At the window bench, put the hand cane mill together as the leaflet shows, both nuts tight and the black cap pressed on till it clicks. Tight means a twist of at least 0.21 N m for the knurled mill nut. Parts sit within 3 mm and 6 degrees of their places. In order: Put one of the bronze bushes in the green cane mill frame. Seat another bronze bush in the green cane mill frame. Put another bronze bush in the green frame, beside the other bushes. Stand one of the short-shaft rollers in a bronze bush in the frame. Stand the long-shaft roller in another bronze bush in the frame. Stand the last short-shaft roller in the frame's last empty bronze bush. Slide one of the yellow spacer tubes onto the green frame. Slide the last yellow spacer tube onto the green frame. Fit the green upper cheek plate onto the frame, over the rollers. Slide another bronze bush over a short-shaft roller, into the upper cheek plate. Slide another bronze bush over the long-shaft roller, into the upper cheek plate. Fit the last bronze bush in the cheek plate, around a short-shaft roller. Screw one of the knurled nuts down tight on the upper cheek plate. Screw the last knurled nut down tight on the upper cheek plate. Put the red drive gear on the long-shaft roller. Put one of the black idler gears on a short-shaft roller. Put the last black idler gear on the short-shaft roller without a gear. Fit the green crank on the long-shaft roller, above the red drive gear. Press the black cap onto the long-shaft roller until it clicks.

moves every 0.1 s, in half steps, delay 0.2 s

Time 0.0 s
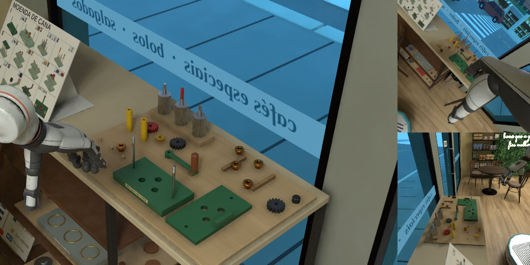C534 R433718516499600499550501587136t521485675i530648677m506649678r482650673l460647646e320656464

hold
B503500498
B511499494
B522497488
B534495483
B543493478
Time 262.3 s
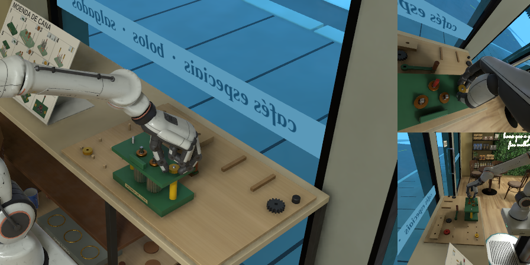C534 R496754582500600500599500510020t521545676i534585678m508587678r485560579l469559572e386656511

R499498498498572501500
R498498499498584501500
R498498499498592501500
R500498500498596501500
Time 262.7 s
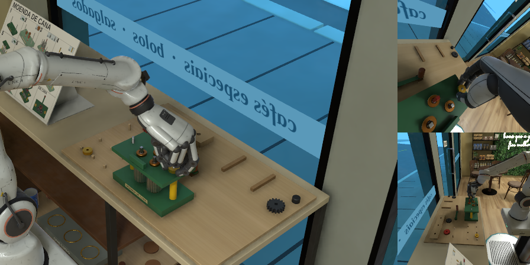C534 R496754582501600500593500463020t522545676i535586679m508586678r485560579l469559572e394655516

R500498500497596503500
R501498498499594504500
R501498498499594502500
R499498498499596502500
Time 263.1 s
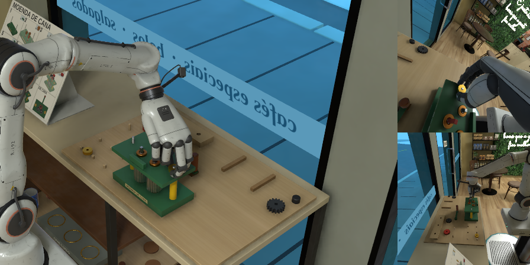C534 R496754582502600499545499411020t522545676i535585678m508586678r485560579l469559572e409656533

R499498498501596504500
R499498498501600504500
R499498498501600502500
R499498498502598501500
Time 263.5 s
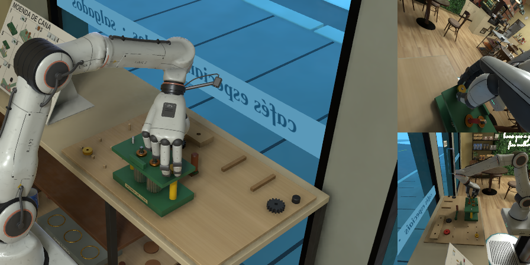C534 R496754582501600499473499404020t522545676i535585678m508586678r485560579l469559572e424662546

R499498498502600501500
R499498498504598501500
R499498498504596501500t504523493i497486495m500490496
R499498498504582501500
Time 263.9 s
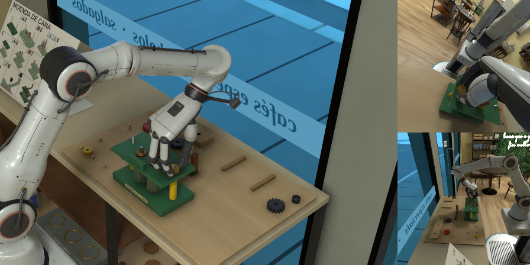C534 R496754582501600497420499440020t522545676i534585678m508586678r485560579l469559572e437668548

R499498498504562499500
R497498497504536499500
hold
hold
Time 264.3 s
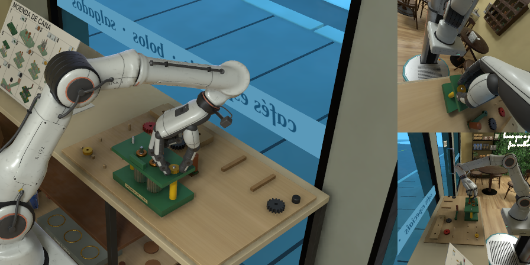C534 R496754582499600497400499502020t522545676i534585678m509586678r485560579l469559572e440667543

R499496498t503519494i497489496m500492496
Rt501507498i499496499m500497499
Rt500499500i500501500m500501500
R498496499t500499500m500501500
Rt500498500i500501500m500502500
